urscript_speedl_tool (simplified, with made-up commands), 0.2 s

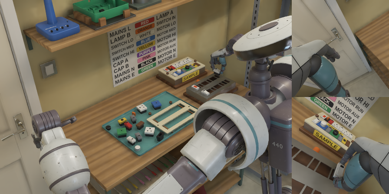R 397 1140 1949, 1 100 1, -64 0 77, 24, tips 21 29 153, 22 89 154, 9 56 79. L -435 960 1052, 0 100 0, 65 0 -76, 119, tips 21 14 152, 30 -130 154, 6 -130 154. Base. Camera 1249, -3 56 83, 100 5 0

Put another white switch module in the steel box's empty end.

right: speedl(in_tool([0.003, -0.006, 0.019, 0.02, -0.02, 0.02]), a=5)
right: rq_move(237)
right: set_thumb([0.000, 0.000, 0.000])
right: set_index([0.000, 0.000, 0.000])
right: set_middle([0.000, 0.000, 0.000])
left: speedl(in_tool([0.000, 0.000, 0.000, 0.00, 0.00, 0.00]), a=5)
left: rq_move(0)
left: set_thumb([0.000, 0.000, 0.000])
left: set_index([0.000, 0.000, 0.000])
left: set_middle([0.000, 0.000, 0.000])
set_base([0.000, 0.000, 0.00])
